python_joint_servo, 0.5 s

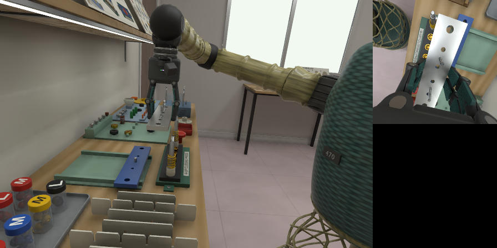R joints 104 45 94 116 -76 -98 -14, 634 -123 153, 1 0 -100, 100 -7 1, 52. Torso joints 446. Base. Camera 616 493 315, -8 -95 -30, -100 6 7
arm.servo_j([1.813, 0.781, 1.635, 2.017, -1.320, -1.709, -0.238])
arm.gripper.move(0.052)
torso.move(0.446)
base.move(0.000, 0.000, 0.000)

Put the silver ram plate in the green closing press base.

arm.servo_j([1.820, 0.760, 1.622, 2.097, -1.308, -1.676, -0.144])
arm.gripper.move(0.042)
